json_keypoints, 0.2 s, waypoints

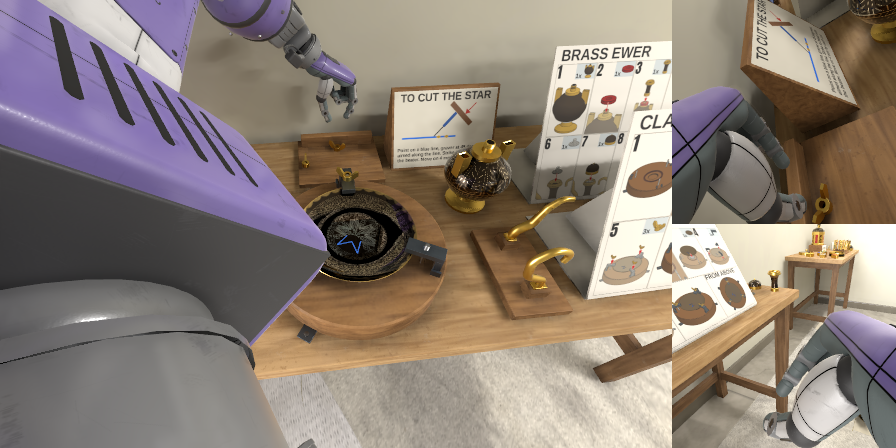R 440 -238 105, 34 50 -79, 93 -31 21, 8, tips 15 30 124, 16 63 126, 6 43 74, -10 40 66. L 499 592 111, 0 0 -100, -97 26 0, 16, tips 15 -25 124, 15 -68 125, 6 -44 74, -10 -40 66. Base. Head 56 50. Camera 138 64 483, 36 53 -77, 83 -56 0
{"right": {"points": [398.8, -297.9, 200.0, 426.8, -233.3, 101.8, 453.2, -242.1, 107.7], "thumb": [15.3, 29.9, 124.3], "index": [15.6, 63.4, 125.6], "middle": [6.4, 43.4, 73.9], "ring": [-9.9, 39.9, 65.8]}, "left": {"points": [498.6, 592.1, 230.8, 481.4, 596.7, 110.8, 515.8, 587.5, 110.8], "thumb": [15.0, -25.2, 124.2], "index": [15.1, -68.0, 125.0], "middle": [5.8, -43.6, 74.4], "ring": [-9.8, -40.1, 66.3]}, "base": [0.0, 0.0, 0.000], "head": [0.977, 0.872]}

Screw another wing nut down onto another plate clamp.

{"right": {"points": [399.0, -298.0, 199.8, 427.0, -233.3, 101.6, 453.5, -242.2, 107.5], "thumb": [15.5, 30.3, 124.1], "index": [15.5, 63.2, 125.6], "middle": [6.3, 43.4, 73.7], "ring": [-9.9, 39.9, 65.1]}, "left": {"points": [499.4, 595.4, 209.8, 482.7, 600.4, 89.7, 517.4, 591.8, 89.8], "thumb": [14.3, -24.7, 123.9], "index": [14.7, -68.3, 125.0], "middle": [5.6, -43.5, 74.4], "ring": [-9.7, -40.1, 66.4]}, "base": [-0.1, 0.0, 0.000]}
